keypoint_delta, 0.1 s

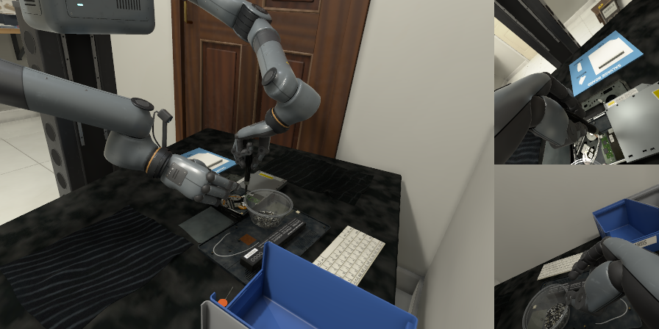R -17 323 556, 72 50 48, 55 -1 -83, 8, tips 16 29 123, 25 64 125, 6 44 75, -13 40 67. L 31 343 717, -6 100 -2, 90 5 -43, 8, tips 16 -34 123, 24 -58 124, 6 -59 124, -14 -43 56. Base. Camera 960, 3 44 90, 100 -7 0

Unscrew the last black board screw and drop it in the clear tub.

R500500500500500500500500500t500500501i500499500m500500500r500500500 L495500505499500506509501480t505465483i499518492m500520489r500500500 B500500500
